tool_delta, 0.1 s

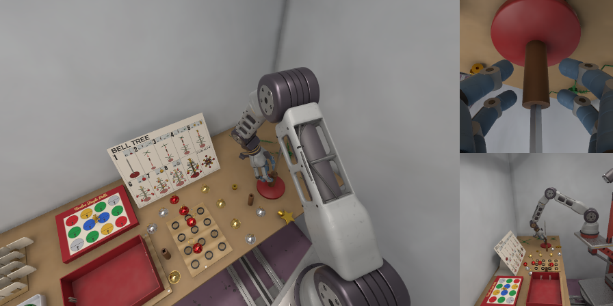R 176 839 559, 48 86 -19, 35 1 94, 45, tips 18 -30 147, 18 31 147, -18 31 146, -18 -30 147. Base. Camera 939, 0 78 63, 100 0 0

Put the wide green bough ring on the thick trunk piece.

R505502470499500499501i500500500m500500500r500500500
